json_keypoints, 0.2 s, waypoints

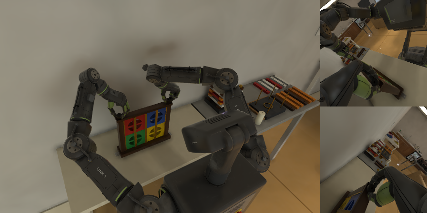R 517 -138 1045, 0 0 -100, 9 -100 0, 18, tips 14 29 124, 23 63 124, 7 60 125, -10 42 56, -22 42 51. L 516 130 1046, 0 -1 -100, 46 89 -1, 17, tips 15 -29 124, 24 -59 125, 6 -63 125, -10 -43 56, -22 -41 51. Base. Camera -190 346 1736, 64 -40 -66, -49 -87 5
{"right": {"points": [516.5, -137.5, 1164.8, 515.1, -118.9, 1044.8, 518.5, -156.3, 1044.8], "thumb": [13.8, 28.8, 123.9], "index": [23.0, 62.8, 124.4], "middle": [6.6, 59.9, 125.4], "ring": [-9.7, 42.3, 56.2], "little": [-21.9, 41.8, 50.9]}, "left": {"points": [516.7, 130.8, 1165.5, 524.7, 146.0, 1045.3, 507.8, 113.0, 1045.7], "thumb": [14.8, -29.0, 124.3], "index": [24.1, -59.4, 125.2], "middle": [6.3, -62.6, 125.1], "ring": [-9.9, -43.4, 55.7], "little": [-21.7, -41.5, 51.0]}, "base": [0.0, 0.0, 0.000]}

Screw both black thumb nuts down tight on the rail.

{"right": {"points": [518.5, -138.6, 1164.8, 515.1, -117.4, 1044.9, 523.4, -158.0, 1044.7], "thumb": [13.7, 25.6, 123.9], "index": [22.9, 65.7, 124.4], "middle": [6.6, 62.8, 125.4], "ring": [-9.8, 42.5, 56.0], "little": [-21.4, 41.5, 51.2]}, "left": {"points": [518.8, 131.0, 1164.4, 524.6, 149.4, 1044.3, 510.5, 111.0, 1044.6], "thumb": [14.7, -25.9, 124.3], "index": [24.1, -62.0, 125.2], "middle": [6.3, -65.7, 125.1], "ring": [-10.0, -43.6, 55.4], "little": [-21.2, -41.4, 51.5]}}
